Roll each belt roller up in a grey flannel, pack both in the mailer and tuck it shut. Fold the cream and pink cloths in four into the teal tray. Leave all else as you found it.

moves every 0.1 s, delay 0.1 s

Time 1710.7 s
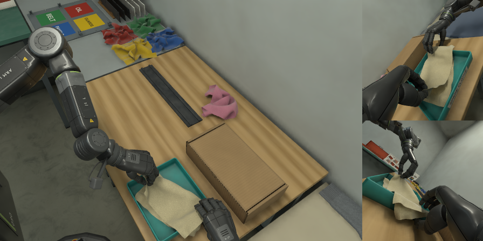C549 R515704333470571564470429564034t515523624i521572626m504571625r487572622l473574609e478687244 L473694355510599501401510495000t516458623i520443626m505445625r488450622l473449609e408616418

R494498497
R494498497
R494498497
R494499497
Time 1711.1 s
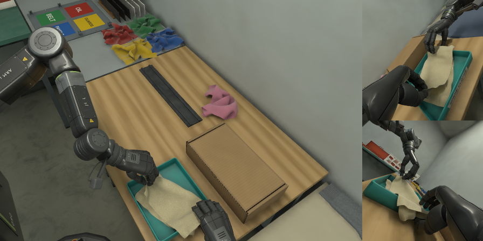C549 R513703331470571564470429564034t515523624i521572626m504571625r487572622l473574609e477687242 L473694355510599501401510495000t516458623i520443626m505445625r488450622l473449609e408616418

R494499497
R494498498
R496497498
R497495499
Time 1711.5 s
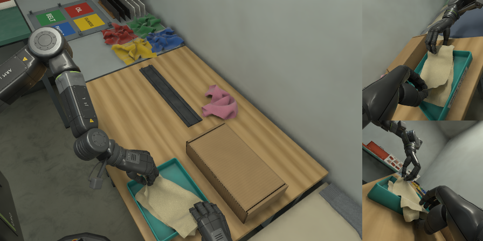C549 R512703330470571564470429564034t515523624i521572626m504571625r487572622l473574609e476688240 L473694355510599501401510495000t516458623i520443626m505445625r488450622l473449609e408616418

R498493500
R499493500
R499494500
R499494500
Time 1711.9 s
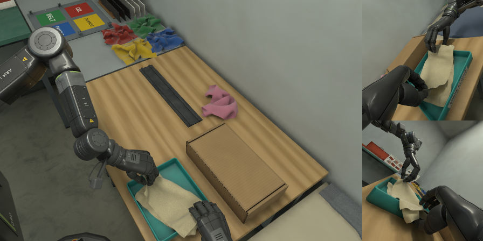C549 R512701330470571564470429564034t515523624i521572626m504571625r487572622l473574609e476687239 L473694355510599501401510495000t516458623i520443626m505445625r488450622l473449609e408616418

R499493500
R499493499
hold
hold
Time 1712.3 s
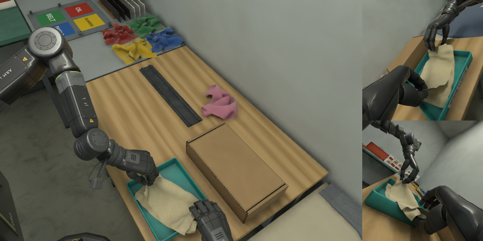C549 R512699330470571564470429564034t515523624i521572626m504571625r487572622l473574609e476687239 L473694355510599501401510495000t516458623i520443626m505445625r488450622l473449609e408616418

hold
hold
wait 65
R498498501497500498500
R497498502493500496500
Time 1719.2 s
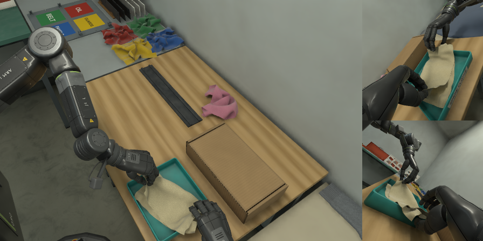C549 R512699330470571564470430564034t515523624i521572626m504571625r487572622l473574609e476686238 L473694355510599501401510495000t516458623i520443626m505445625r488450622l473449609e408616418

R497498503491500495500
R498498503491500496500
R498498503491500496500
R497498503490500496500
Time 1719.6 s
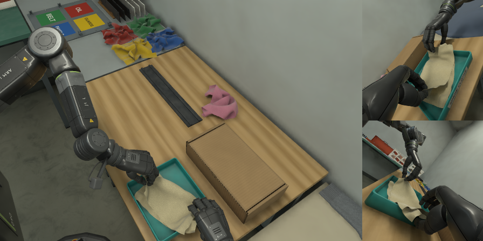C549 R511699330475580554466440572034t515523624i521572626m504571625r487572622l473574609e478683238 L473694355510599501401510495000t516458623i520443626m505445625r488450622l473449609e408616418

R497499503490500495500
R497498503491500495500e507488499
R498498502491500496500
R498498502492500496500i500499500r500498500l500498500
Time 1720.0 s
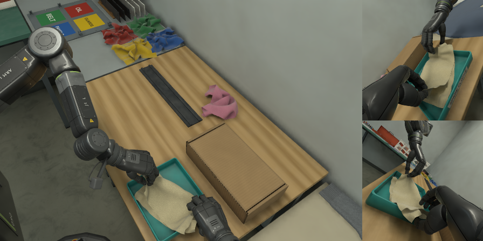C549 R511700331480588542462453580034t515523624i521572626m504571625r487572622l473574609e481678238 L473694355510599501401510495000t516458623i520443626m505445625r488450622l473449609e408616418

R498498501495500497500t501505499i500497499m500498499r500493500l500493500
Rt500502500i500497500m500497500r500498500l500498500
R498498500t501503500m500499500r500496500l500496500
R498497500t501507499i499496500m500498500r500497500l500497500
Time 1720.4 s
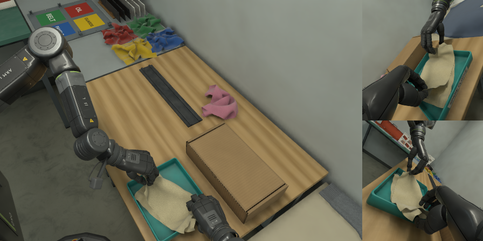C549 R511700331483591537461460583029t515525624i521569625m504569625r487568622l473570609e482677238 L473694355510599501401510495000t516458623i520443626m505445625r488450622l473449609e408616418

Rt500499500i499500500m500499500r500499500l500499500
R498497499t500505499i500496499m500497499r500496500l500496500
Rt500505499
Rt500507498i500496499m500497499
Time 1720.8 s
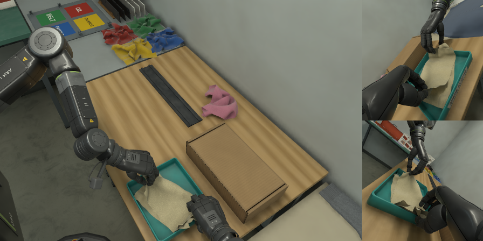C549 R511699331483591537461459583023t515528624i521566625m504567625r487565622l473566609e482677237 L473694355510599501401510495000t516458623i520443626m505445625r488450622l473449609e408616418

R499498499t500503500m500499500
Rt500502500m500499500r500499500l500499500
R499499499t500502500i500499500r500499500
R499500499t500503499i500498500m500498500r500498500l500498500
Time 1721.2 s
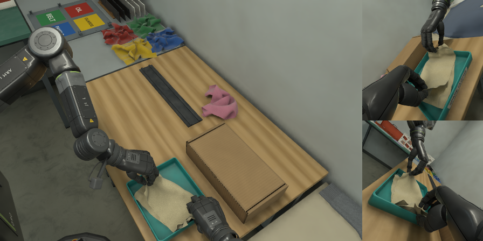C549 R511699330483591537461459583017t515533623i521563624m504565624r487562622l473564609e482677237 L473694355510599501401510495000t516458623i520443626m505445625r488450622l473449609e408616418

Rt501505499i500497500m500498500
R499499499t501505499i500497500m500497500
R499499498t501506499i500496500m500497500r500498500l500499500
Rt500506498i500496499l500498500
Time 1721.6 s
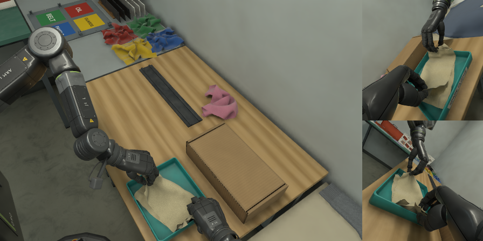C549 R511699330483591537461459583009t516538622i521560624m504563624r487560622l473562609e482677237 L473694355510599501401510495000t516458623i520443626m505445625r488450622l473449609e408616418

R500499499t500506499i500496499m500497500r500497500l500497500
R500499499t500506498i500496498m500496499l500497500
R499499499t500503500i500497500m500497500r500498500
R499499499t500504499i500496499m500498499r500498500l500498500
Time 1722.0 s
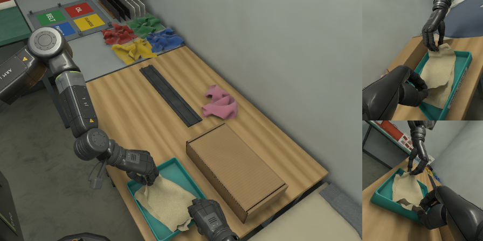C549 R511699329483591537461459583001t516542621i521557624m504559624r487557622l473559609e481677236 L473694355510599501401510495000t516458623i520443626m505445625r488450622l473449609e408616418

Rt500505498i500495499m500498499
Rt501508497i500494498m500496499r500498500l500498500
Rt501508497i500493498
Rt501509497
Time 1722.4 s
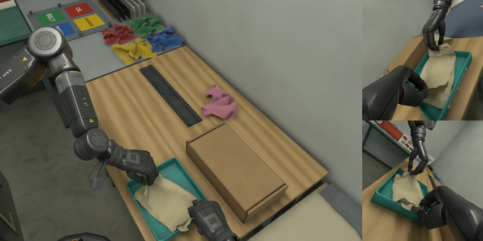C549 R511699329483591537461459583000t516542621i521557624m504558625r487555622l473557609e481677236 L473694355510599501401510495000t516458623i520443626m505445625r488450622l473449609e408616418

Rt501511496i499492498m500496499r500499500l500499500
Rt501513495i499491497m500495498r500498500
Rt501514494i499490496m500494498l500498500
Rt501515494i499489496
Rt502516493i499488496m501493498r500499500
Rt502518492m501493497
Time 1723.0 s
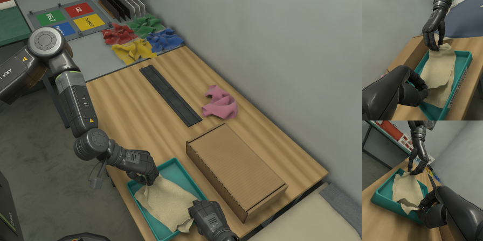C549 R511699329483591537461459583000t516543622i521556625m504557625r487552622l473554609e481677236 L473694355510599501401510495000t516458623i520443626m505445625r488450622l473449609e408616418

Rt502519491i500486495m501492497r500498500l500499500
Rt502521490i500486494
Ri500485494m500491496l500499500
Rt501516493i499488495m500493497
Rt501511496i499491497m500494498l499499500
Rt500506498i498494498m501496499
Ri499494498r500499500
Rt500508497i499493497l500499500
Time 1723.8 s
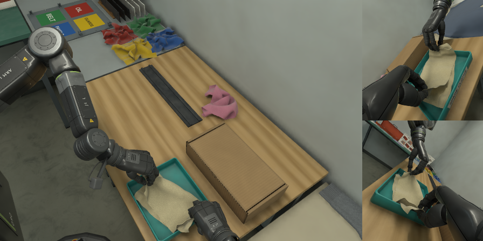C549 R511699329483591537461459583000t516542622i521556625m504557626r487551622l472553609e481677236 L473694355510599501401510495000t516458623i520443626m505445625r488450622l473449609e408616418

Rt500509497i500492497m500495498
Rt501510497
Rt501511496i499491497
Rt501512495m500494497
Rt501513495i499489496
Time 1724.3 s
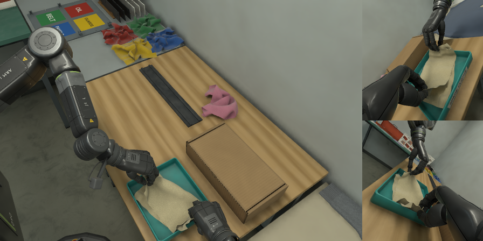C549 R511699329483591537461459583000t516543623i521556625m504557626r487550622l472552609e481676236 L473694355510599501401510495000t516458623i520443626m505445625r488450622l473449609e408616418

Rt501514494
Rt501511496i500490497
Rt500506498i500493498m501496498
Rt500502500i500495499m501497499
Rt500504499i499494498m500496499r500499500l500499500
Rt500506498
R499499500t500507497i499492497m500495498
R499497499t500509497m501495498 L499499500
R499495499500499500500t501510497i500491497m501494498 L500499499
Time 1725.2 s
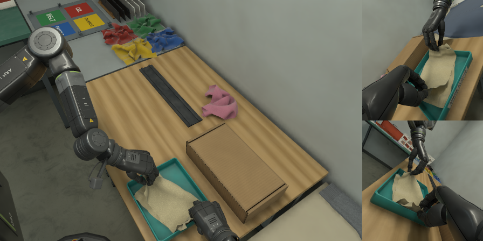C549 R511699329483591537461459583000t516542623i521556626m504556626r487550622l472551609e481676236 L473694355510599501401510495000t516458623i520443626m505445625r488450622l473449609e408616418

R499492499t501511496m500494497
R499491498500499500500r500499500 L500499498500499499500
R499490498500499500500t500513495i499489496m500494497l500499500 L500499498
R499491498500498500500t500514495 L500499498
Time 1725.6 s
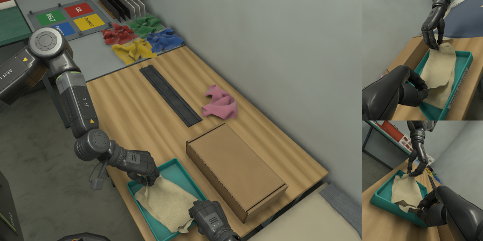C549 R511696328482591537460459582000t516542623i522556626m504554625r487549622l472551609e482675236 L474694355511599501401511495000t516458623i520443626m505445625r488450622l473449609e409617417

R500491498t501515494i498488495 L500499498
R500491497500498500500t501516493m501495498 L500499497
R499491496t501517493i499487495 L501499497
R499491496500498500500t501518492i499486494 L502499497
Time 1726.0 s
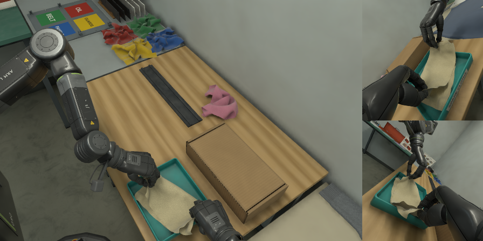C549 R512693327481591536458459581000t516543623i521556626m504553625r487549622l472550609e483674236 L474694354511599501401511494000t516458623i520443626m505445625r488450622l473449609e410617416

R500490494499498500500i499485494m500494497 L502500496
R500490494499498500500t501520491 L502500496
R500490493500498500500t502521490i499484494 L502500496
R500491493500497500500t502522490m501493497 L502499496
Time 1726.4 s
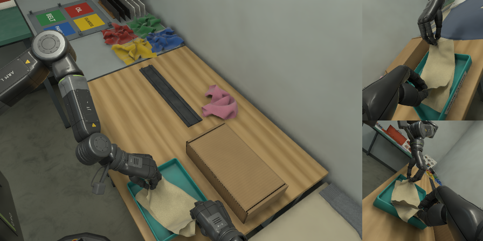C549 R512690324480592535456460580000t516543623i521556626m503553625r487549622l472550609e483672236 L476695352511599501401511494000t516458623i520443626m505445625r488450622l473449609e411618415

R500492494t502523489i499483493 L502500496
R499494495500498500500t503524488i499482492r500499500 L502500497
R499495496t503525487i499481492m501493496l500499500 L501500498
R499496497500499500500t503526487 L500499499
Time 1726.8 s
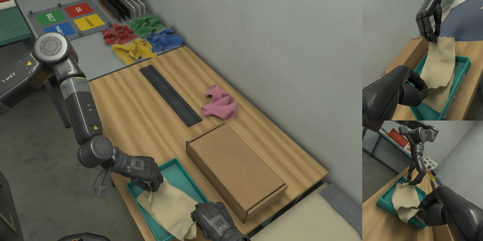C549 R512687322479591535453459578000t516544623i519556626m504552625r487548622l472550609e484671236 L477695350511599501401511495000t516458623i520443626m505445625r488450622l473449609e413618413

R499497499t503527486i502480492m501492496
L499499500
hold
Ri503479491
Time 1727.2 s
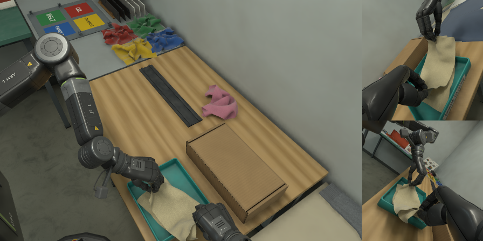C549 R512687321479591535453459578000t516544623i516556626m504552625r487548622l473549609e484671236 L477695350511599501401511494000t516458623i520443626m505445625r488450622l473449609e413618413

hold
Rt503527485
hold
L498498500
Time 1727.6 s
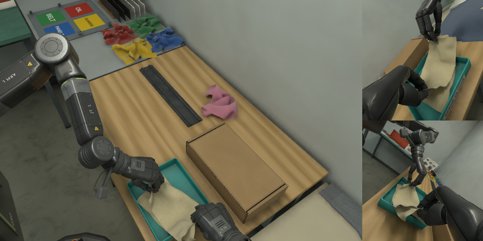C549 R512687321479591535453459578000t518545623i523556626m504550624r487548622l473549609e484671236 L477695350511599501401511494000t516458623i520443626m505445625r488450622l473449609e413618413

hold
hold
hold
Rt502526486
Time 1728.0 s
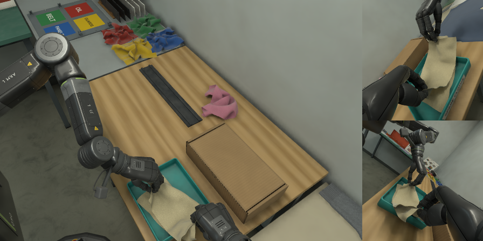C549 R512687321479591535453459578000t518545622i523556626m504550624r487548622l473549609e484671236 L477695350511599501401511495000t516458623i520443626m505445625r488450622l473449609e413618413

hold
hold
hold
hold
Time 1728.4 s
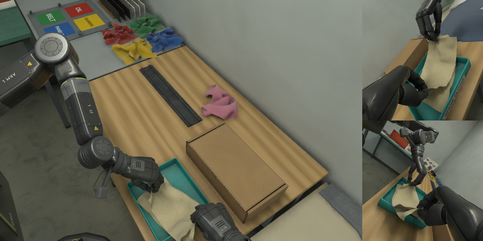C549 R512687321479591535453459578000t517545622i523556626m504550624r487548622l473549609e484671236 L477695350511599501401511495000t516458623i520443626m505445625r488450622l473449609e413618413

hold
hold
hold
hold
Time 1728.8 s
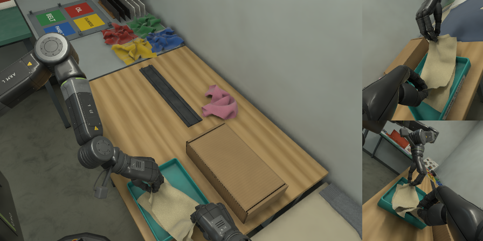C549 R512687321479591535453459578000t517546622i523556626m504550624r487548622l473549609e484671236 L477695350511599501401511494000t516458623i520443626m505445625r488450622l473449609e413618413

hold
hold
hold
hold
hold
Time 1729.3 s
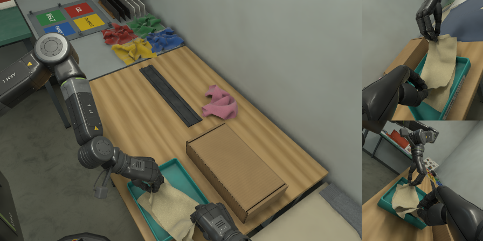C549 R512687321479591535453459578000t517546622i523556626m504550624r487548622l473549609e484671236 L477695350511599501401511494000t516458623i520443626m505445625r488450622l473449609e413618413

hold
hold
hold
hold
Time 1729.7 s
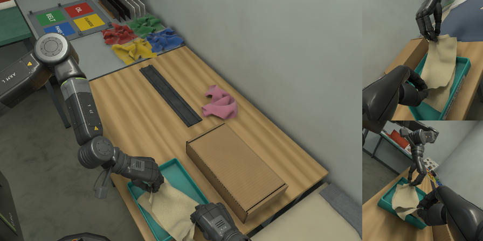C549 R512687321479591535453459578000t517546622i523556626m504550624r487548622l473549609e484671236 L477695350511599501401511495000t516458623i520443626m505445625r488450622l473449609e413618413

hold
hold
hold
hold
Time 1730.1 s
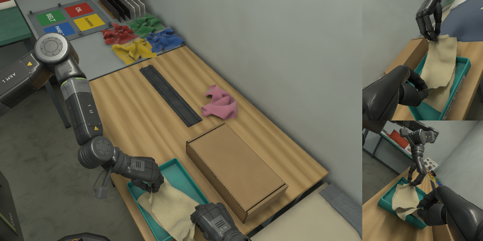C549 R512687321479591535453459578000t517546622i523556626m504550624r487548622l473549609e484671236 L477695350511599501401511495000t516458623i520443626m505445625r488450622l473449609e413618413

hold
hold
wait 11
L497503499
L496506497500499499500e504503497
